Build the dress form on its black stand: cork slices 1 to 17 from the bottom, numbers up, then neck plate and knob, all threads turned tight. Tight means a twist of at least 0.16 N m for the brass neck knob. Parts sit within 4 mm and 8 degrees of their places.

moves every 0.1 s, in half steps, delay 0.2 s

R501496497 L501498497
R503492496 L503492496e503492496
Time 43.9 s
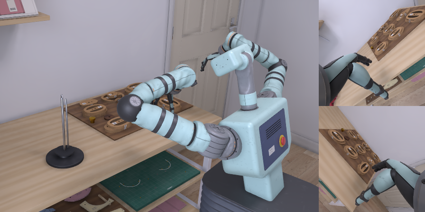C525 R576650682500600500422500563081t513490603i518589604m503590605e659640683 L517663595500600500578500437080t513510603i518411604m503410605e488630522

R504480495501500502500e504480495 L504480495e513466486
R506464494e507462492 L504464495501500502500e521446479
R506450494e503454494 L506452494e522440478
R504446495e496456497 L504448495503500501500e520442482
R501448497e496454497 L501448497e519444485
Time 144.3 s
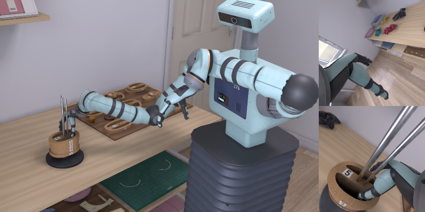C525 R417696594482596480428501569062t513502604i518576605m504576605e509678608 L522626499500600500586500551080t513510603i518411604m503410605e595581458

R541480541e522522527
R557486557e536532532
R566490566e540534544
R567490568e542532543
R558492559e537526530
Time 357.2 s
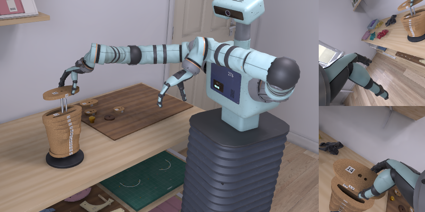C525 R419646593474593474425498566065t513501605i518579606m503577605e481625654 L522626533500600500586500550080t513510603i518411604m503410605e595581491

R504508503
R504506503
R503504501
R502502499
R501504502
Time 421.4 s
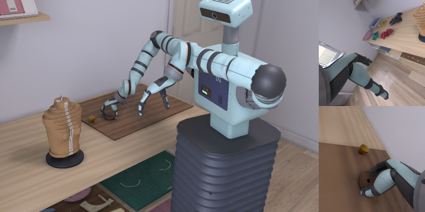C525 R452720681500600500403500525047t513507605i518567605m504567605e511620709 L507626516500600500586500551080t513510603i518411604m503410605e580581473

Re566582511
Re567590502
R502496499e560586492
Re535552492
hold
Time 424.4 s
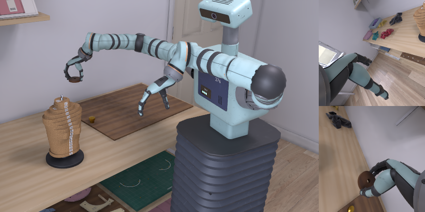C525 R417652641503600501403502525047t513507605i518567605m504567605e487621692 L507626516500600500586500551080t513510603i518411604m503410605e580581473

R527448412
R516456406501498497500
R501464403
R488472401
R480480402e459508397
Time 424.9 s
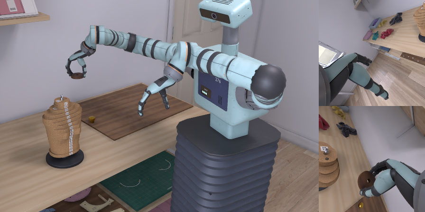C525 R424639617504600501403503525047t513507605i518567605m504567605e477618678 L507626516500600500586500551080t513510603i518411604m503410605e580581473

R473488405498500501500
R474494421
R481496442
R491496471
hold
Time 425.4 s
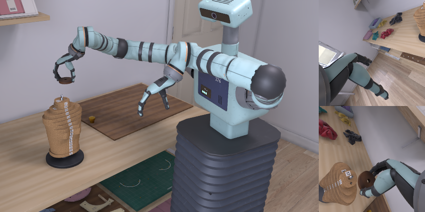C525 R417636592504600501403504525047t513507605i518567605m504567605e467618652 L507626515500600500586500551080t513510603i518411604m503410605e580581473

hold
hold
hold
R502498499
hold
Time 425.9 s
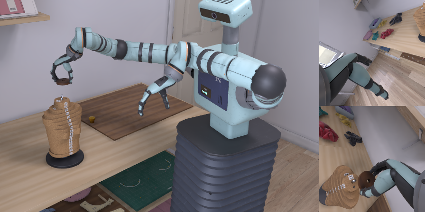C525 R416636590504600501403503525047t513507605i518567605m504567605e466618648 L507626516500600500586500551080t513510603i518411604m503410605e580581473

R503496501
hold
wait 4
R504496503
Rt502515499
hold
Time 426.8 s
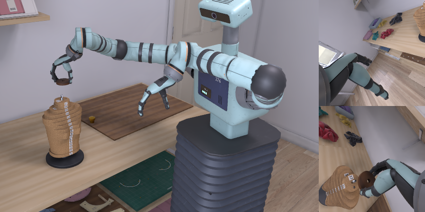C525 R416636590504600501403503525047t513507605i518567605m504567605e466618648 L507626515500600500586500551080t513510603i518411604m503410605e580581473

hold
R500518488499500503500
R496538477497500504500
R496542481497500504500
R500536491
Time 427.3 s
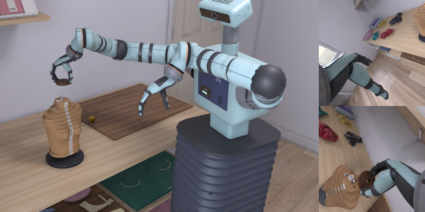C525 R416637589503600501403503525047t513507605i518567605m504567605e466619648 L507626515500600500586500551080t513510603i518411604m503410605e580581473

R503526498
R504518500
R504514503
R504512503
R504506503
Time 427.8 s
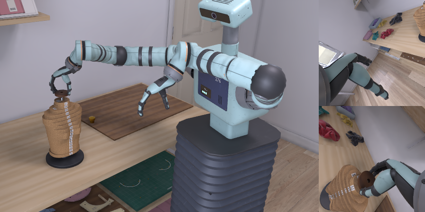C525 R415647587502600500403502525047t513507605i518567605m504567605e466625647 L507626515500600500586500551080t513510603i518411604m503410605e580581473

hold
Rt500515498
hold
R503496501
R501500502502500499500
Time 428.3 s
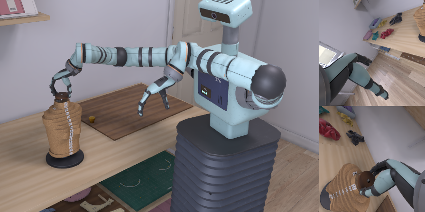C525 R415649587502600500403502525047t514508605i518568605m504567605e467626648 L507626515500600500586500551080t513510603i518411604m503410605e580581473

R501504502
R503504501502500499500
R503502501
R503504501
R502506499
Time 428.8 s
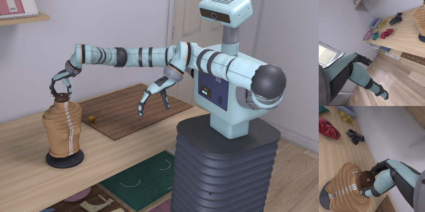C525 R415650587502600501403502525047t513508604i518568605m504567605e466627647 L507626515500600500586500551080t513510603i518411604m503410605e580581473

R502506499
R503504501t499511499i500493499m500496499
R504502503t500504500i500498500m500499500
R504500503t501500500i500501500m500501500
R503500501t501499500i500501500m500501500
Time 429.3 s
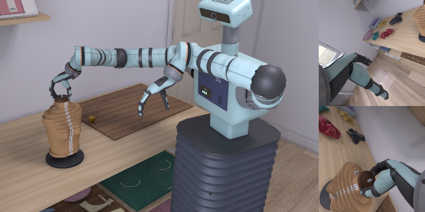C525 R415652587503600501403502525047t513507604i518568605m504567605e467628647 L507626515500600500586500551080t513510603i518411604m503410605e580581473

Rt500498500i500502500m500502500
Rt500498500i500502500m500503500
Rt500495500i500507500m500507500
Rt500494500i500509500m500509500
Rt499496500i500507500
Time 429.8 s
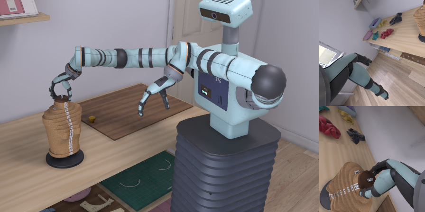C525 R415653587502600501403502525052t514505604i518570605m504569605e467628647 L507626515500600500586500551080t513510603i518411604m503410605e580581473

Rm500504500
Re500518488
Re504546475
Re508558466
Re511558462
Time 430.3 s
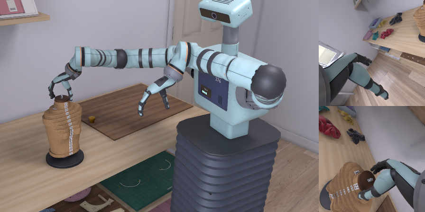C525 R415653587502600501403502525066t513500604i518579605m504578605e467630647 L507626515500600500586500551080t513510603i518411604m503410605e580581473

Re515556457
Re515548457
hold
hold
hold
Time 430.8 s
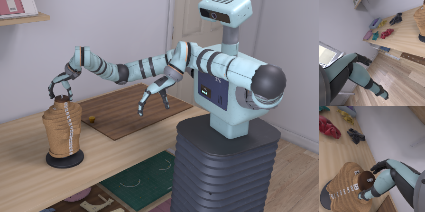C525 R415653587503600500403503525066t513500604i518579605m504578605e470645637 L507626515500600500586500551080t513510603i518411604m503410605e580581473

R504470503
R504448503e489468492
R507450512e486462512
R509466529t500503500i500497500m500497500e489466538
R513504552t500509500i500491500m500492500e500480573
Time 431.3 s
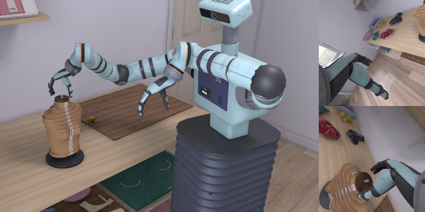C525 R415648587502600501403502525066t513500604i518579605m504578605e469642636 L507626515500600500586500551080t513510603i518411604m503410605e580581473

R518542573t500503500i500498500m500499500e511498602
R521560582t500509500i500494500m500497499e521518600
R521564582500500500500t500504500m500496500
R517562580t500505500i500495500
R519562579i500497500m500495500
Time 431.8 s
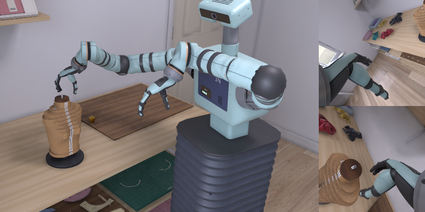C525 R418653602502600501403502525056t513506604i518573605m504574605e471639657 L507626516500600500586500551080t513510603i518411604m503410605e580581473

R520560581500500500500t500507500i500495500m500498500e551536570
R520562581t500501500i500499500m500498500e557542565
R520562581t500505500i500496500m500498500e557534562
R520562581t500498500i500501500m500499500
R519562579501502502500
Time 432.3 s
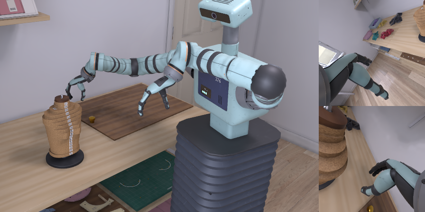C525 R423671624501600500403501525042t513513605i518566605m504568605e484649679 L507626515500600500586500551080t513510603i518411604m503410605e580581473

R519562579
R520562581
R519560579500500500500
R518558574
R516552566501500502500
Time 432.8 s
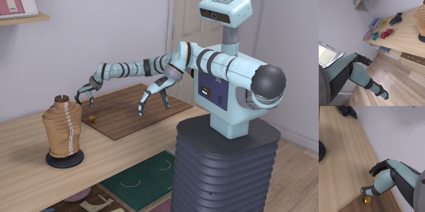C525 R427689646501600500403501525043t513511604i518567605m504567605e501654695 L507626516500600500586500551080t513510603i518411604m503410605e580581473

R513540552
R511528540
R510522534
R509520529
R507512517
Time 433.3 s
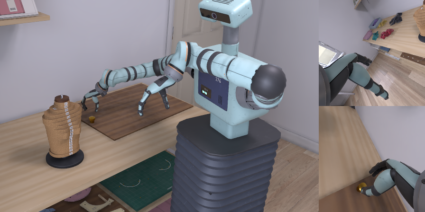C525 R431702663500600500403500525043t513511604i518567605m504567605e514655702 L507626516500600500586500551080t513510603i518411604m503410605e580581473

hold
R503496501
hold
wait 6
R501496497
hold
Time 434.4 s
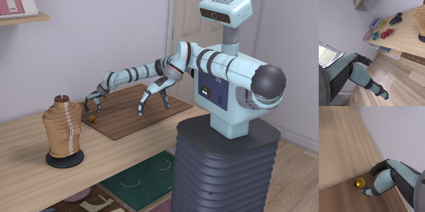C525 R432706667500600500403500525043t513511604i518567605m504567605e516655703 L507626516500600500586500551080t513510603i518411604m503410605e580581473

hold
R503496498
hold
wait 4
R501518502
R499536503
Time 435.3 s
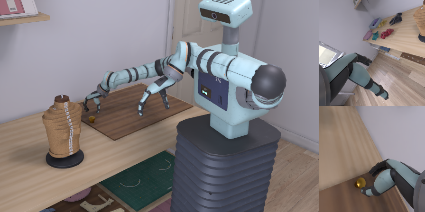C525 R432705667500600500403500525043t513511604i518567605m504567605e516655703 L507626516500600500586500551080t513510603i518411604m503410605e580581473

R498534501
R500524500t500503500i500497500m500497500
R503520501i500498500m500499500
R503516501t500510499i500494499m500497499
R503508498t500503500i500497500m500497500
